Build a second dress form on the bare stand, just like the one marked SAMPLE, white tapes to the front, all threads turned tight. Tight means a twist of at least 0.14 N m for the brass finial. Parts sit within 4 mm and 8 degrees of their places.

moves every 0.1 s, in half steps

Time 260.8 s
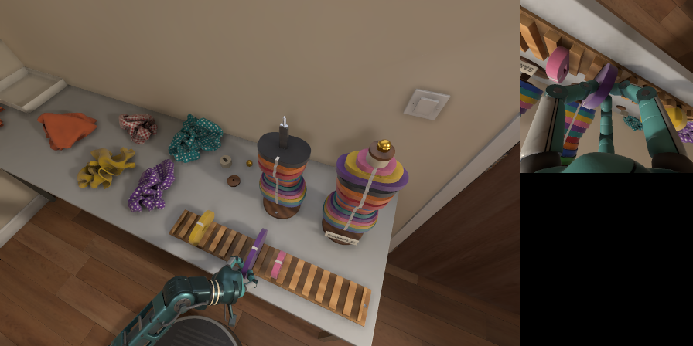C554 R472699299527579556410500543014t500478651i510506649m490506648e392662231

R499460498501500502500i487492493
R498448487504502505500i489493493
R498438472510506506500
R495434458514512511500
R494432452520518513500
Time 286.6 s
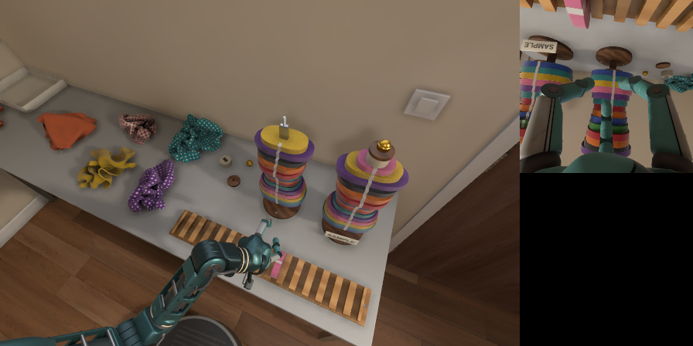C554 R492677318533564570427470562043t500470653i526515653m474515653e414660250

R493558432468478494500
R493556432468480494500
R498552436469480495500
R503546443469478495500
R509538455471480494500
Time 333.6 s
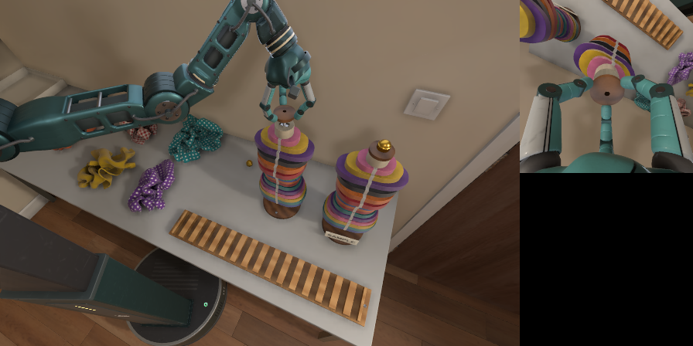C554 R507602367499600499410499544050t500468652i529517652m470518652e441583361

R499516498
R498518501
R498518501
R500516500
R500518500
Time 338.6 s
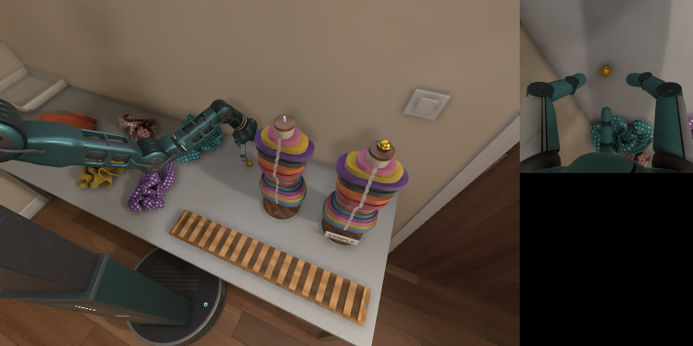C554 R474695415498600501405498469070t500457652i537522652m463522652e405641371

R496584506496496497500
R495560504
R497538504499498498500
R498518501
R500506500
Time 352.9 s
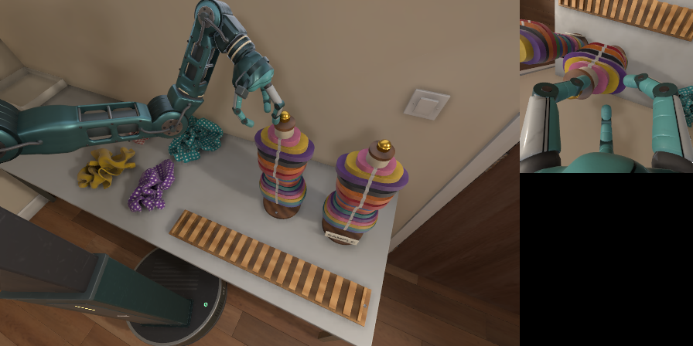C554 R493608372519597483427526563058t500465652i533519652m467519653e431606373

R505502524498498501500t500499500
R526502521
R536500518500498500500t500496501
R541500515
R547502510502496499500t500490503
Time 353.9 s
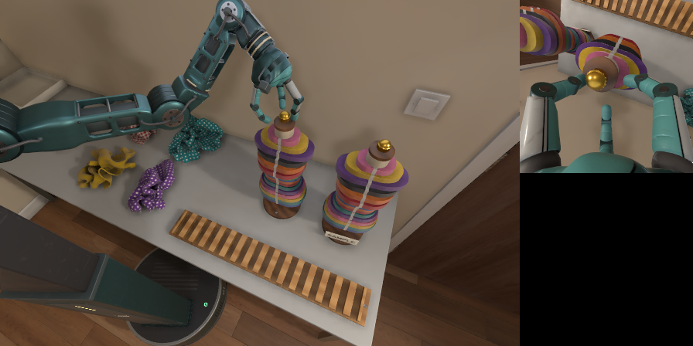C554 R504608374519597483425526561061t500460653i533519652m467519653e434599373

R464500477
R459500480500498500500t500504500
R453498485t500508499
R452498497500498500500t500511499
R460496513t500511498
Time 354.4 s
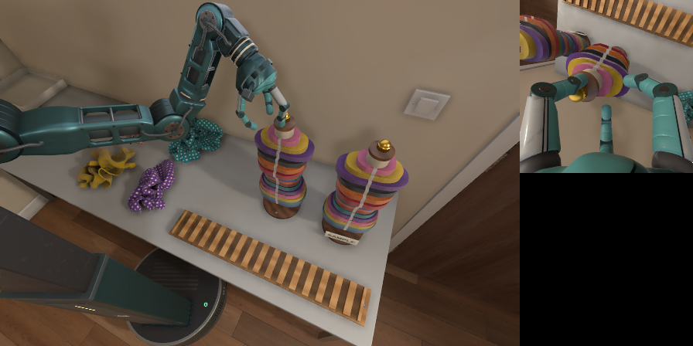C554 R496608369520597484424526559062t500459653i533519652m467519653e432607372

R481498525500498500500t500508498
R505502524t500499500
R524504522499498503500
R534500519t500496501
R541500520500496500500
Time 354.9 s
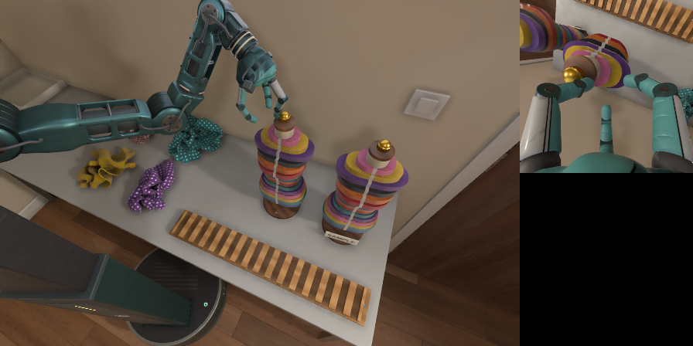C554 R496608376519597484422525558055t500470651i533519652m467519653e431605375

R547502515t500490502
R547504501t500488503
R537502489502498499500t500488502
R514500480t500498500
R493496477501496497500t500502499
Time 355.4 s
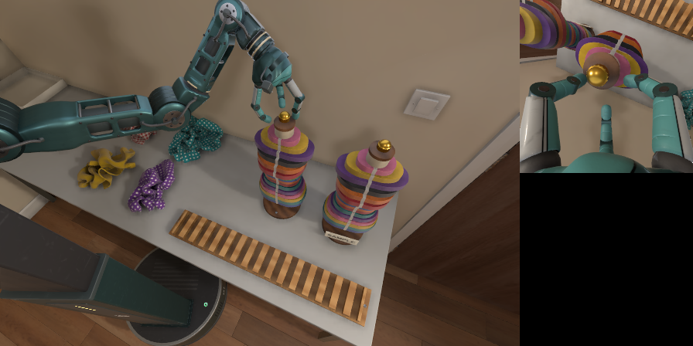C554 R505609376520597484421525557063t500458653i533519652m467519653e434600373

R476496474t500504500
R466500477500498500500
R460502477
R454500483499498503500t500508499
R453498494t500511498
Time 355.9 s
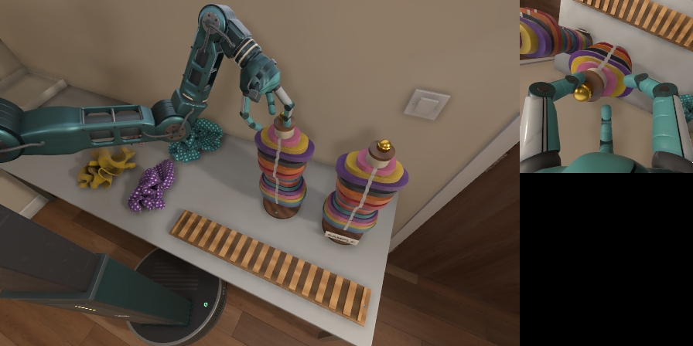C554 R497609369520597485420525555064t500456654i533519652m467519653e432607370

R461496508500498500500t500512498
R480500523500498500500t500508498
R503502525t500500499
R523502524t500497501
R533500522500498500500t500496501
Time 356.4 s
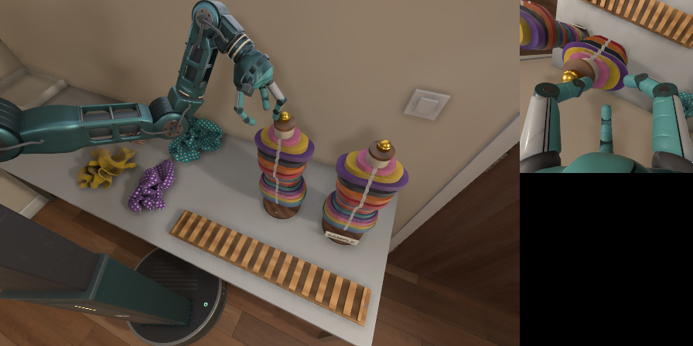C554 R495608374520597485420525554056t500468651i533519652m467519653e431608373

R539500521500496500500t500493502
R546502516t500489502
R545504505500498500500t500488503
R539504492t500487503
R520500490502498499500t500497501
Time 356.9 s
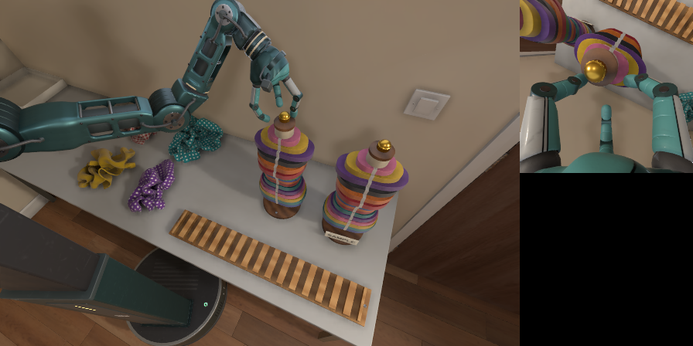C554 R505609376520597485418525552063t500458654i533519652m467519653e433601373

Rt500502499
Rt500504499
hold
hold
hold
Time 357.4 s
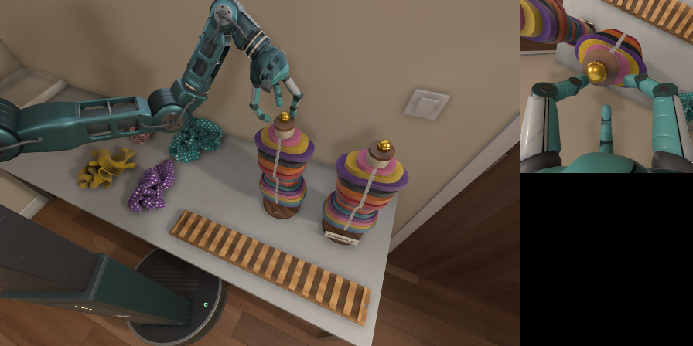C554 R504608376521597486418525552060t500461653i533519652m467519653e434601373

R504502498
R502500499
hold
hold
hold
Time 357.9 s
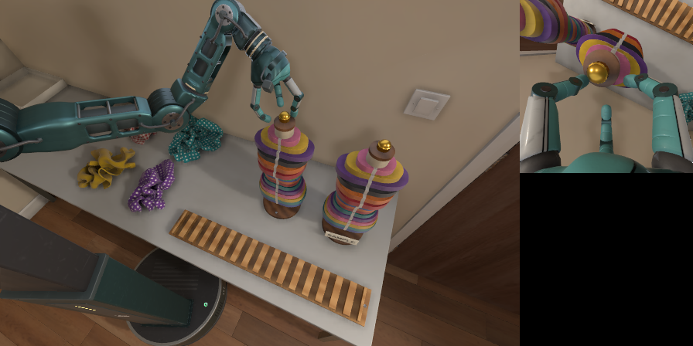C554 R505608376521597486418525552060t500461653i533519652m467519653e434601373

hold
R496500488
R492500479500498500500
R481500471
R471498472500498500500
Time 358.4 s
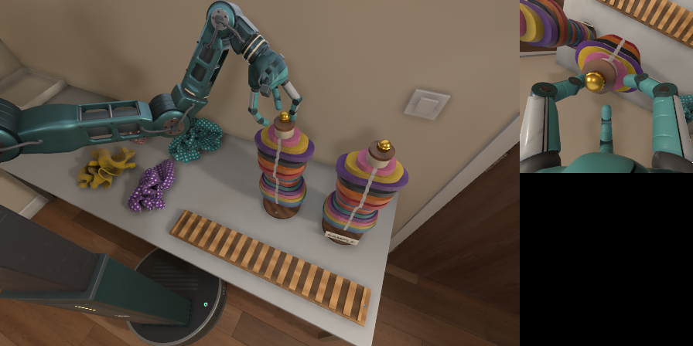C554 R503608372522597486418526551062t500458653i533519652m467519653e434604371

R460500473498498501500
R454498478t500506499
R454498492501498502500t500509499
R461498506t500510498
R480500519500498500500t500508498
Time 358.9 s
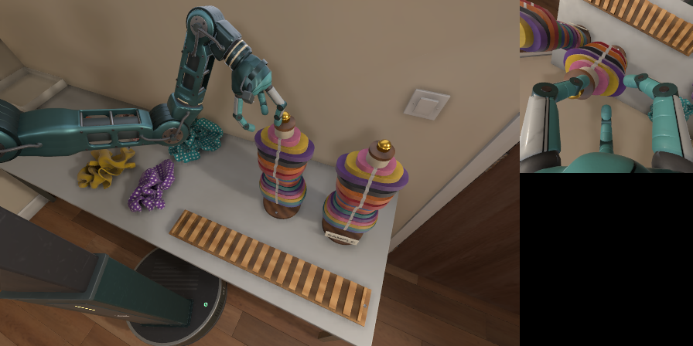C554 R494608369522597487417525549060t500462652i533519652m467519653e431610370

R501502524498498501500t500502500
R520502528t500498501
R531500527500498500500
R539500525t500492502
R547502519500496500500t500489502
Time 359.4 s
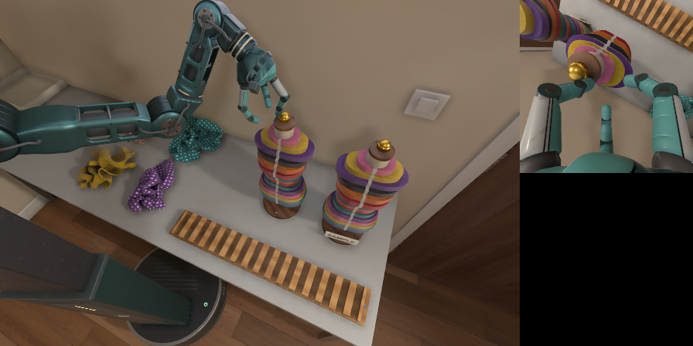C554 R498608376522597487416526548054t500470651i533519652m467519653e431607373

R548504507t500487502
R539504492t500487502
R515500481502498499500t500498500
R495496476502496499500t500503500
R478496473
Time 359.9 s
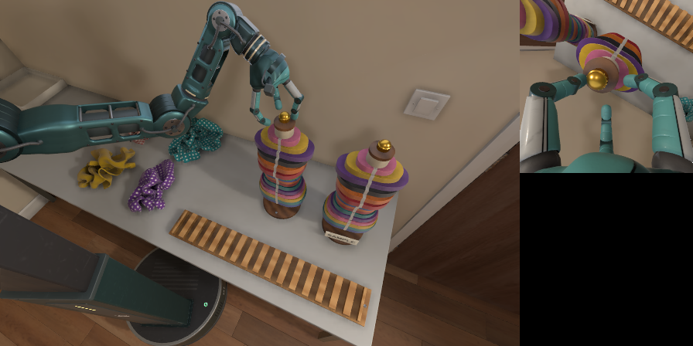C554 R503608373522597487415525546061t500460653i533519652m467519653e434604371

R471498472
R464502473498498501500t500503499
R457500476t500507499
R454498487t500510498
R459498502500498500500t500511498
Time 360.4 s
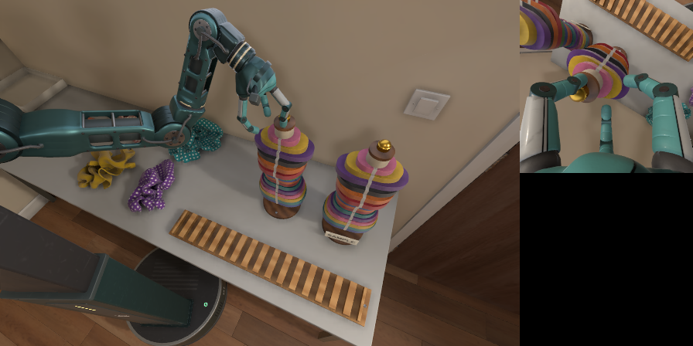C554 R495608367522597488414525545060t500461652i533519652m467519653e432610368

R478498520t500508498
R500502527t500501500
R520502528501498502500t500497501
R530502525
R537502526500496500500t500492502
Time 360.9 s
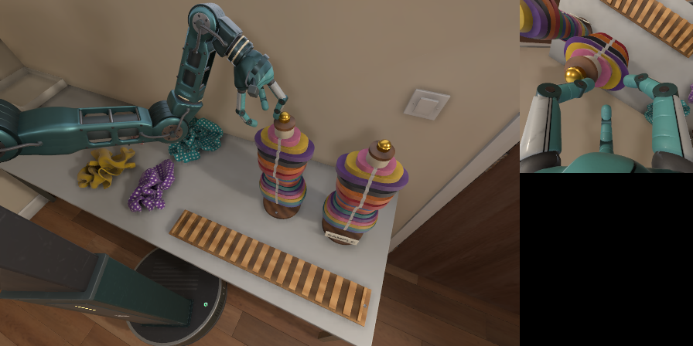C554 R496608374522597488413525543054t500471650i533519652m467519653e431609371

R545502523t500488503
R547504510t500486503
R539504494500498500500t500487502
R518500482t500498500
R497496475t500503500
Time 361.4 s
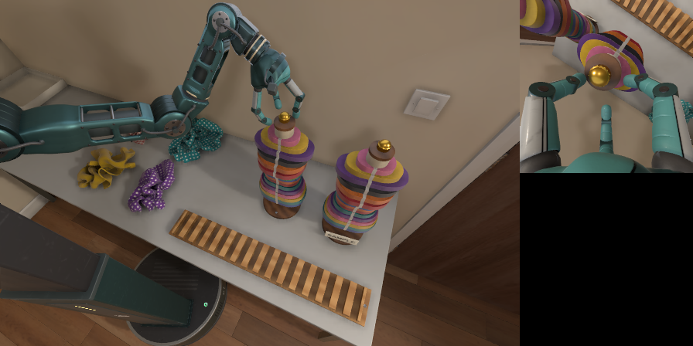C554 R504609375522597488412525541063t500457653i533519652m467519653e433604371

R480496472502498499500t500505500
R470500470
R466502472500498500500t500503499
R458500474500498500500t500507498
R455498486t500510498
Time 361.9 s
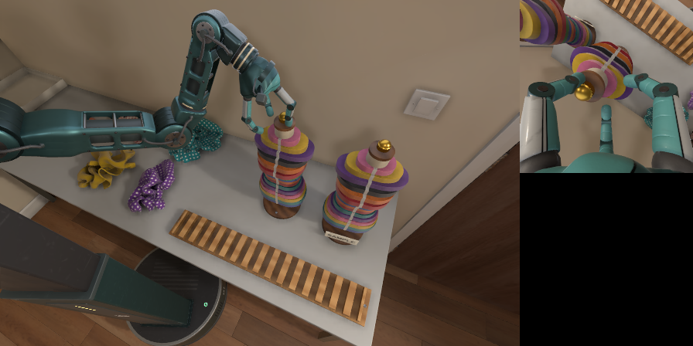C554 R498609367523597489412526540064t500456653i533519652m467519653e432611367

R460496500498498501500t500511498
R478498518498498501500t500508499
R499502525499498503500t500501500
R519504529501498502500t500497501
R528502529500498500500
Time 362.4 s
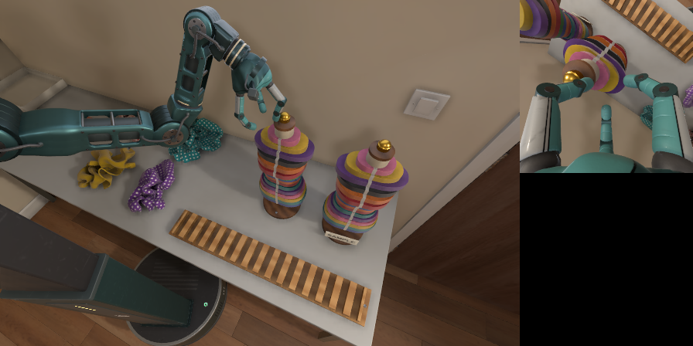C554 R495608372523597489411525538054t500470651i533519652m467519653e431611369

R535500530500496500500t500492502
R544502525t500488503
R546504513t500486503
R539504498502498499500t500486502
R519500484502496499500t500497500
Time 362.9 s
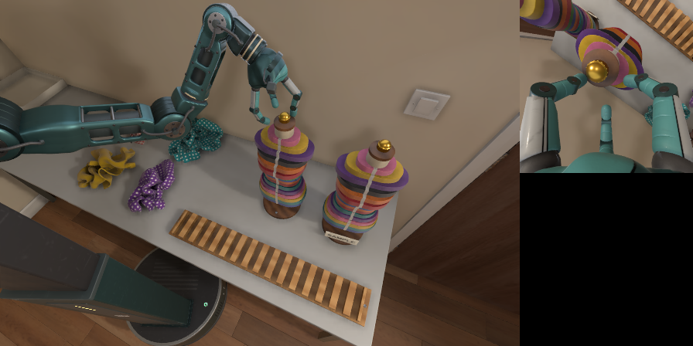C554 R504609376522597490410525536063t500457653i533519652m467519653e433606370

R498496474t500503499
R481496469
R473498469500498500500
R469500468t500503500
R461500470500498500500t500508499
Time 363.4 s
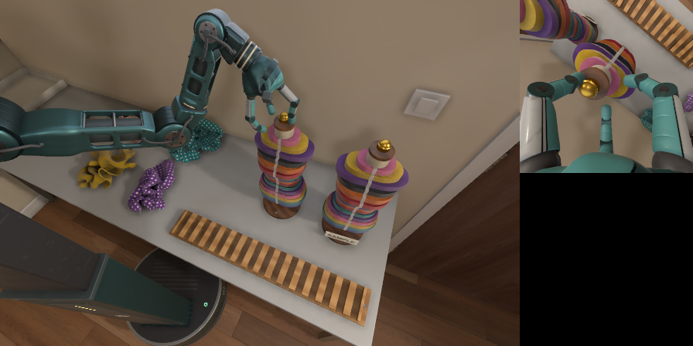C554 R500609368523597490410525534065t500454653i533519652m467519653e433610366

R456498484t500510499
R459498498500498500500t500511498
R477498516t500508499
R497502526498498501500t500501500
R517502530t500497501
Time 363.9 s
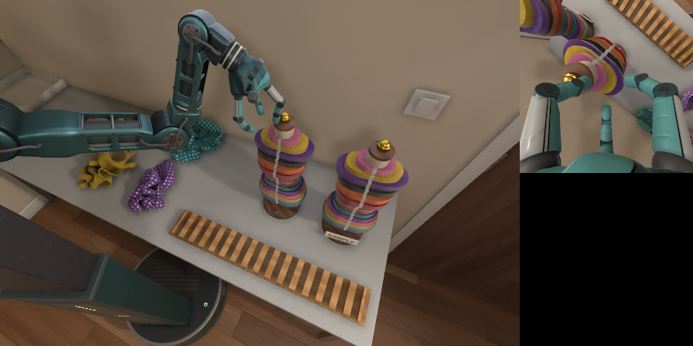C554 R494608370524597490409526533056t500467652i533519652m467519653e431613367

R526502530501498502500
R534500532t500492502
R544502536500494500500t500488502
R547506524t500485503
R545506505501496502500t500483503
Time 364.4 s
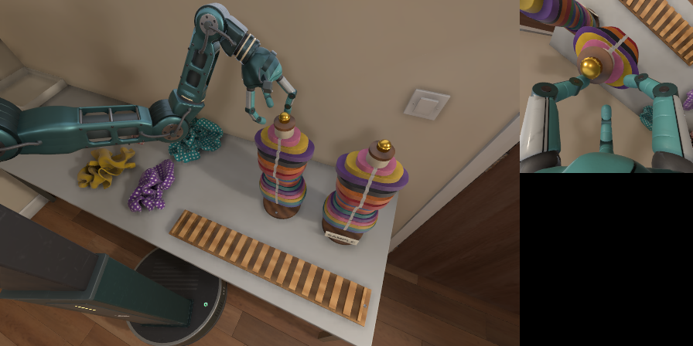C554 R500608376523597490408525531060t500462652i533519652m467519653e432608370

R531498485504494507500t500497501
R519488475505490515500t500503500
R515486472507488523500t500505499
R517488471509486527500
R518494473508486525500
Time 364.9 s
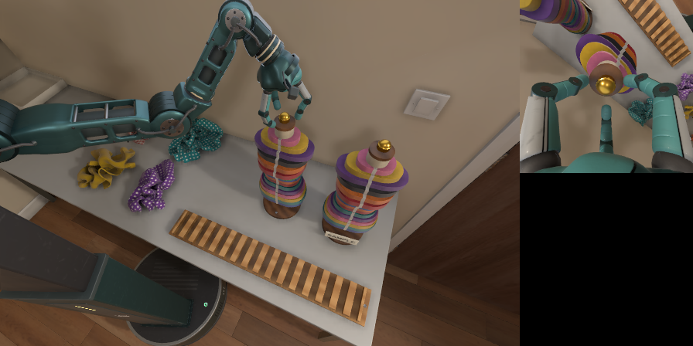C554 R506606370506600497403507523060t500461652i533519652m467519653e439596363

R515496477505488520500
R508498485504494512500
hold
hold
hold
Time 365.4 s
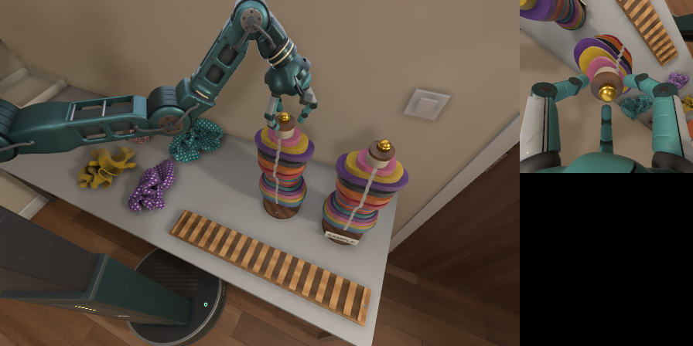C554 R507606368499600499402499519060t500461652i533519652m467519653e441590359

hold
hold
hold
hold
R496498500
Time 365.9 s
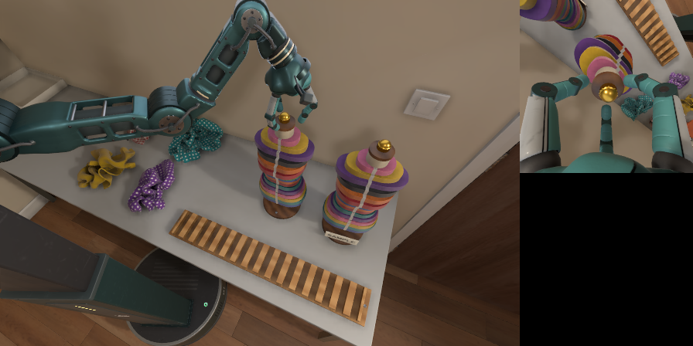C554 R508606368499600499402499519060t500461652i533519652m467519653e441590359

R496496500
R496498500
hold
hold
hold
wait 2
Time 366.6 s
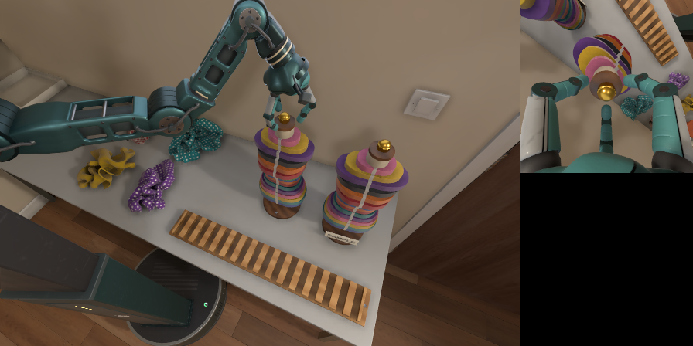C554 R507606368499600499402499519060t500461652i533519652m467519653e441590359

hold
Rt500505500i496498500m505497500
hold
Ri496498500m505497500
Rt500505500i496498500m505497500
Ri496498500m505497500
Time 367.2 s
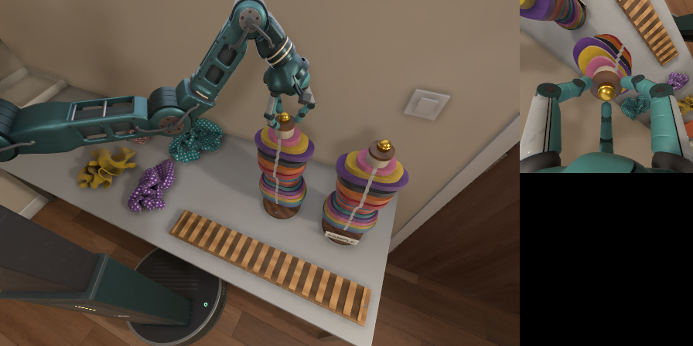C554 R507606368499600499402499519047t500468652i528516652m473516653e441590359

Rt500505500i496498500m505497500
Rt500505500i496498500m505497500
Rt500505500i496498500m505497500
Rt500505500i496498500m505497500
Rt500505500i496498500m505497500
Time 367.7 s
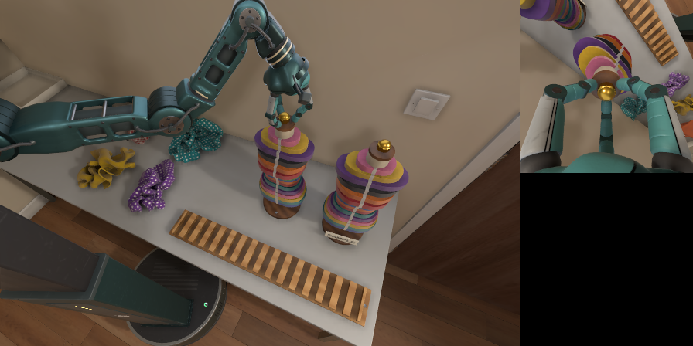C554 R507606368499600499402499519033t500476652i523513652m480512653e441590359

Rt500505500i496498500m505497500
Rt500505500i496498500m505497499
Rt500502500i496498500m506497499
Rt500499500i496498500m506497499
Rt500502499i499499499m502499499
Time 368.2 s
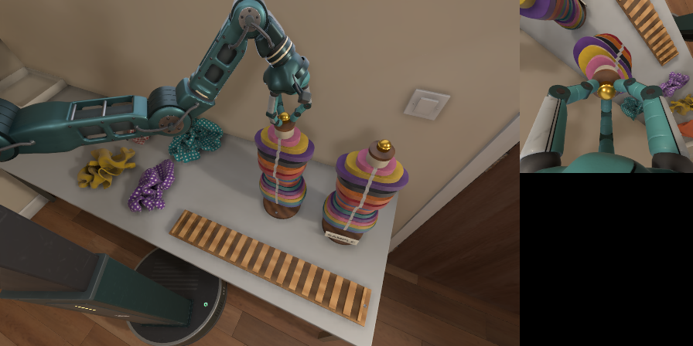C554 R507606368499600500402499519026t500478653i519511653m483510654e441590359

R501502497t500511495i489493494m512493493
Rt500520491i479487487m522487486
Rt500525487i472484481m529483479
R501500497500504500500t500523488
R501500497500510500500m527484481
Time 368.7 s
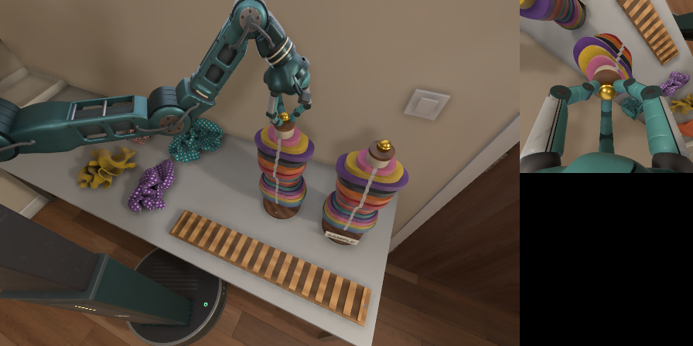C554 R507606368499600500402499521021t500481652i518510652m485509652e441590359

R499500498500520500500
R498500496500530500500
R498500496500538500500
R498500496498540501500
R499500498498540501500
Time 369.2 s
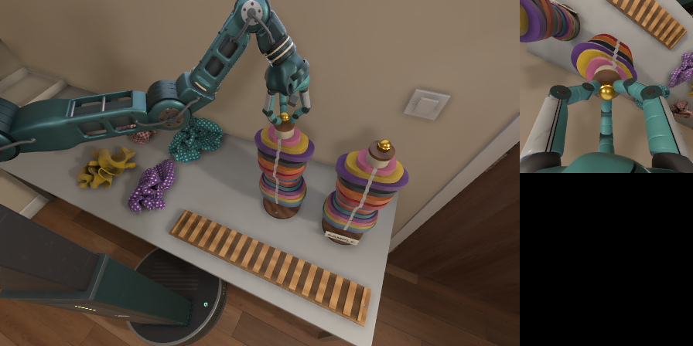C554 R507606368499600500412499547021t500481652i518510651m485508652e441588361

R499500498500540500500
R498500496500540500500
R499500498498540501500
R499500498498536501500
R496500497499530498500
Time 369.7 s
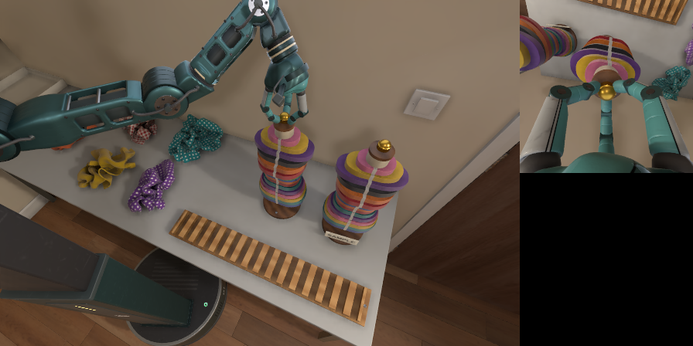C554 R507606368499600500431500572021t500481652i517510651m485509652e441581363

R496500497500520500500
R499500498
hold
hold
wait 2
R499500498500508500500
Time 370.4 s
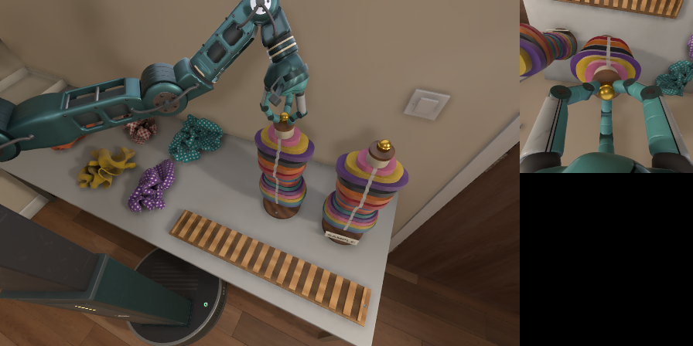C554 R507606368499600500434500575021t500481652i517510651m485509652e441579364

R499500498500514500500
R499500498500522500500
R499500498500528500500
R499500498500526500500
R496500497498520501500
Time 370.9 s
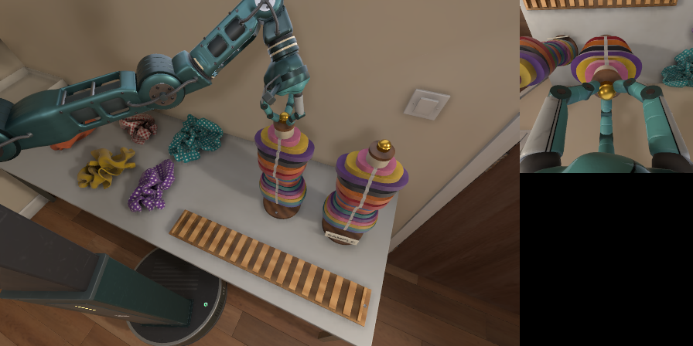C554 R507606368499600500447500585021t500481652i518510651m486508652e441574364

hold
R496500495500506500500i473483482m525485483
Ri473483482
Ri473483482
Ri473482482
Ri473482482
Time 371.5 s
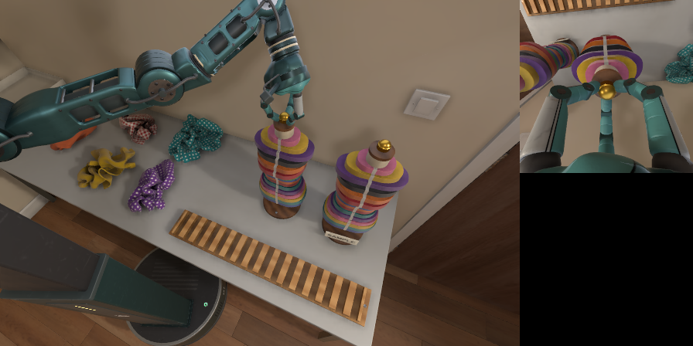C554 R508606368500600499451500587021t500481652i518511652m486508651e440572364

Ri473482482
Ri473482482
Rt500517491i479486487m519489488
Rt500506498i492495497m507496497
Rt500499500i500500501m499500500
Rt500499500i501500500
Rt500498500i501501500m499501500
Rt500498499i502501499m499500499
Rt500495500i505503500m495503500
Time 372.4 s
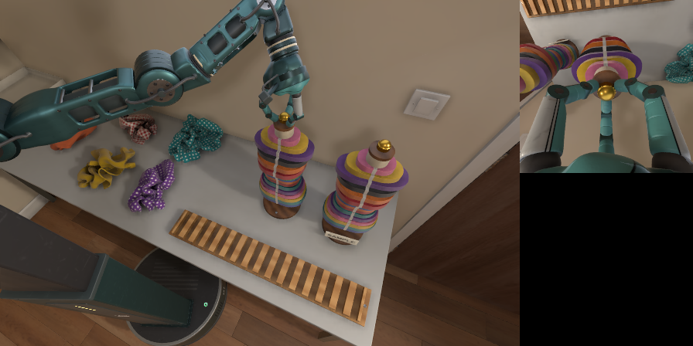C554 R507606368500600500451500587027t500478652i520512652m482510652e440572364

Rt500489500i510506500m488507499
Rt500488501i511506501m483510500
Rt500491500i507504500m488507500
Ri503502500m495503501
Rm501500501
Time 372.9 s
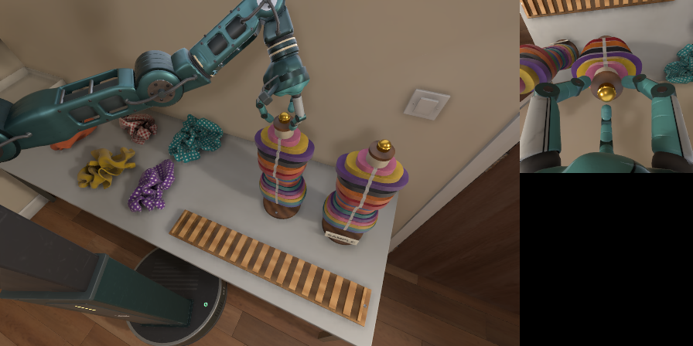C554 R507606367499600500451500587056t500465652i531518652m467519652e440573364

R501498502
R501494502500498500500
R500486500500496500500
R499474498500492500500
R498462496500490500500
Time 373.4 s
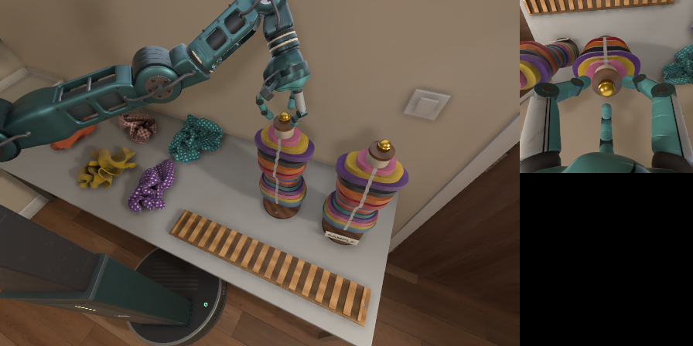C554 R507603368499600499449500586055t500464652i531518652m469518653e440570364

R496450493502492499500
R494440487504496498500
R491432482505502496500
R489428478505506496500
R489434478505508496500
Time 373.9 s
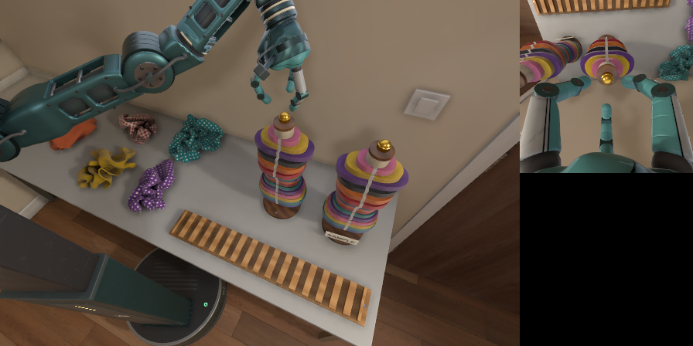C554 R506586364502600503448499585055t500464652i531518652m469518653e440562362

R488442481505508497500
R491460487504506498500
R494474492502504499500
R496488497
hold
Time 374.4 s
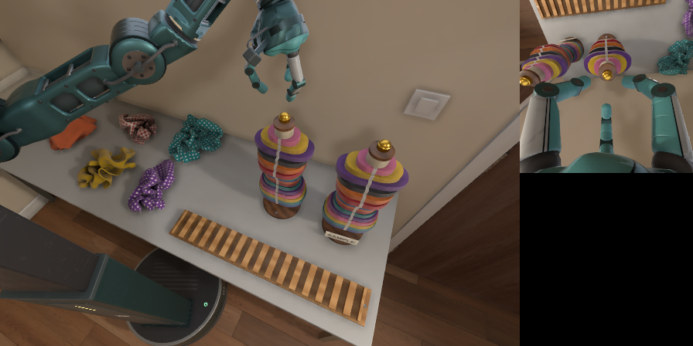C554 R504578361504600505451498587055t500464652i531518652m469518653e439555359

R500500500
hold
hold
hold
hold
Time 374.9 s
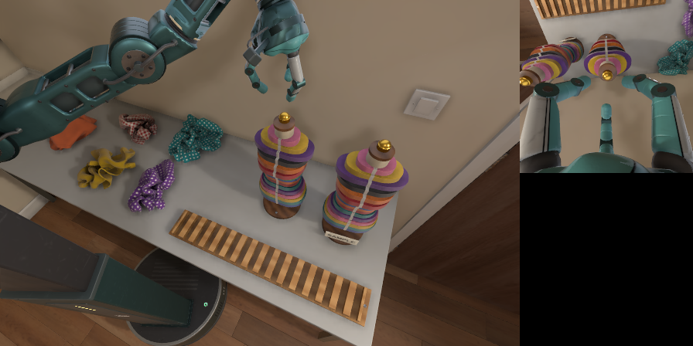C554 R504578361504600505451498587055t500464652i531518652m469518653e439555359

hold
hold
hold
hold
hold
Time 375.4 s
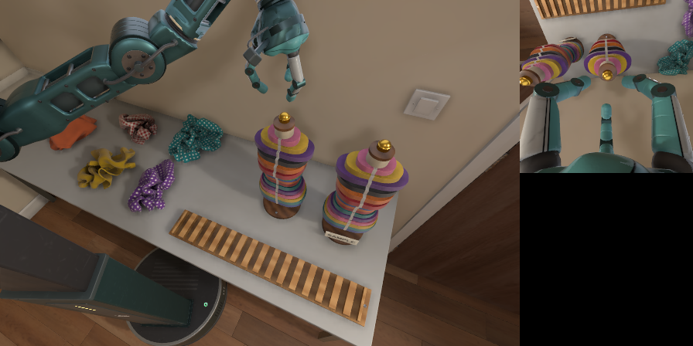C554 R504578361504600505451498587055t500464652i531518652m469518653e439555359

done
